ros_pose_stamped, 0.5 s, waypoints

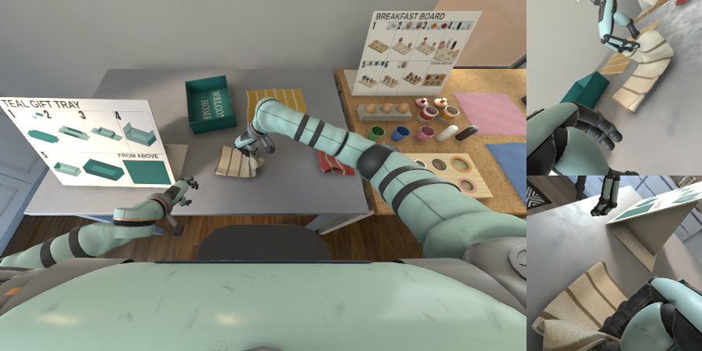R 432 56 868, -2 -13 -99, 10 99 -13, 0, tips 12 20 104, 17 32 101, 4 32 101. L 286 234 858, 17 -5 -98, -95 26 -18, 36, tips 13 -15 104, 18 -64 105, 3 -64 105. Base. Head 0 60. Camera 94 1 1403, 43 0 -90, 0 -100 0
right_pose: {position: {x: 0.4318, y: 0.0557, z: 0.8680}, orientation: {x: -0.050, y: -0.997, z: 0.063, w: 0.007}}
right_gripper: {position: 0.0000}
right_thumb: {thumb_x: 0.0116, thumb_y: 0.0201, thumb_z: 0.1036}
right_index: {index_x: 0.0168, index_y: 0.0322, index_z: 0.1014}
right_middle: {middle_x: 0.0041, middle_y: 0.0322, middle_z: 0.1015}
left_pose: {position: {x: 0.2864, y: 0.2344, z: 0.8575}, orientation: {x: -0.605, y: 0.791, z: -0.071, w: 0.053}}
left_gripper: {position: 0.0357}
left_thumb: {thumb_x: 0.0127, thumb_y: -0.0153, thumb_z: 0.1044}
left_index: {index_x: 0.0179, index_y: -0.0636, index_z: 0.1050}
left_middle: {middle_x: 0.0034, middle_y: -0.0637, middle_z: 0.1051}
base: {forward: 0.0000, left: 0.0000, turn_left: 0.000}
head: {pan: 0.000, tilt: 1.052}

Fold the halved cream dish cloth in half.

right_pose: {position: {x: 0.4366, y: 0.0884, z: 0.8610}, orientation: {x: -0.057, y: -0.993, z: 0.105, w: 0.004}}
right_thumb: {thumb_x: 0.0156, thumb_y: 0.0504, thumb_z: 0.0924}
right_index: {index_x: 0.0146, index_y: 0.0181, index_z: 0.0915}
right_middle: {middle_x: 0.0045, middle_y: 0.0268, middle_z: 0.0979}
left_pose: {position: {x: 0.2866, y: 0.2346, z: 0.8571}, orientation: {x: -0.605, y: 0.791, z: -0.071, w: 0.052}}
left_gripper: {position: 0.0360}
left_thumb: {thumb_x: 0.0129, thumb_y: -0.0153, thumb_z: 0.1044}
left_middle: {middle_x: 0.0035, middle_y: -0.0638, middle_z: 0.1050}
base: {forward: 0.0002, left: 0.0002, turn_left: 0.000}
